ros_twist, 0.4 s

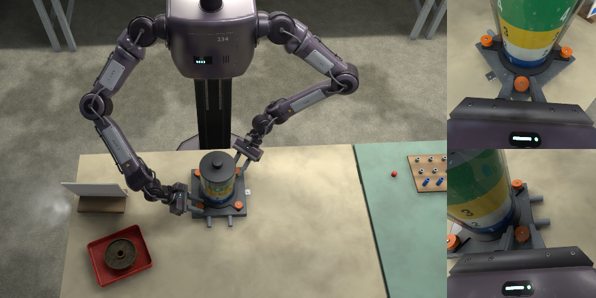R 477 -69 49, 3 77 -64, 100 -3 0, 32. L 329 78 50, 58 -50 -65, -65 -76 0, 32. Base. Camera 1251 -11 1643, -54 2 -84, 4 100 0

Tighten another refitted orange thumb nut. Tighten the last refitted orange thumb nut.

right_twist: {linear: {x: 0.002, y: -0.002, z: 0.002}, angular: {x: 0.01, y: 0.00, z: 0.57}}
right_gripper: {position: 0.032}
left_twist: {linear: {x: 0.001, y: -0.001, z: 0.000}, angular: {x: 0.00, y: 0.01, z: 0.13}}
left_gripper: {position: 0.032}
cmd_vel: {linear: {x: 0.000, y: 0.000}, angular: {z: 0.000}}
